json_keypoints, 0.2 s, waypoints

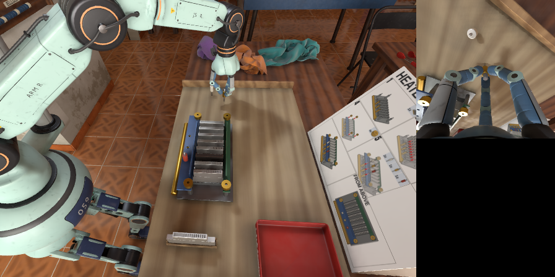R 500 385 78, 0 0 -100, 100 -1 0, 10, tips 0 -14 147, 11 6 147, -11 6 146. Base. Camera 488 -250 566, -6 63 -77, 100 5 -3
{"arm": {"points": [500.3, 385.8, 197.6, 484.8, 385.5, 77.7, 515.1, 385.2, 77.6], "thumb": [0.0, -13.8, 146.6], "index": [11.3, 6.1, 147.5], "middle": [-11.1, 6.4, 146.5]}, "base": [0.0, 0.0, 0.000]}

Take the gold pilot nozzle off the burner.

{"arm": {"points": [499.7, 384.2, 193.8, 490.0, 384.6, 73.8, 510.0, 384.4, 73.8], "thumb": [0.0, -10.6, 145.2], "index": [6.3, 4.1, 144.5], "middle": [-8.1, 4.4, 144.5]}, "base": [0.1, -0.3, 0.000]}
